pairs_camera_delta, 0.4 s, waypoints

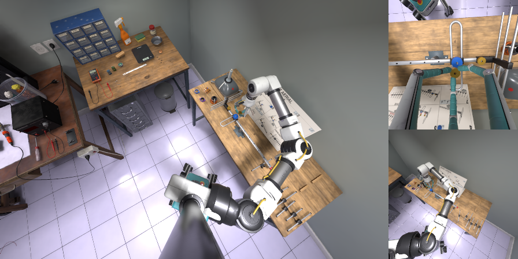R 325 -113 981, 1 37 93, 7 -93 37, 21, tips 0 -12 198, 17 10 199, -16 10 199. Base. Camera 1035, 0 -36 -93

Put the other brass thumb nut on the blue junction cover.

position x=-4 y=-4 z=+18 rotation rx=+0.5 ry=-0.6 rz=-1.5 grip=-15 thumb thumb_x=+1 thumb_y=+13 thumb_z=-4 index index_x=-22 index_y=-12 index_z=-9 middle middle_x=+21 middle_y=-9 middle_z=-8 | base forward=+0 left=+0 turn_left=+0.0
